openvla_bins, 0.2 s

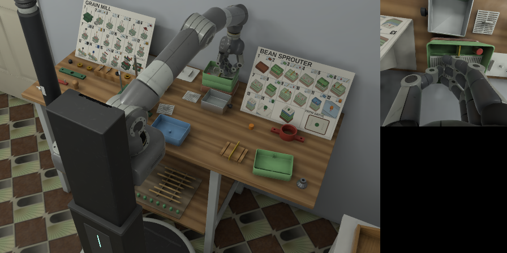R 183 -271 1917, -3 71 71, -92 -30 25, 0, tips 0 -12 175, 30 4 176, 0 11 178, -30 4 177. Base. Camera 1282, 2 -71 -70

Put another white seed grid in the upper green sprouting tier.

128 132 132 128 128 128 0 128 128 128 128 128 128 128 128 128 128 128 128 128 128 128
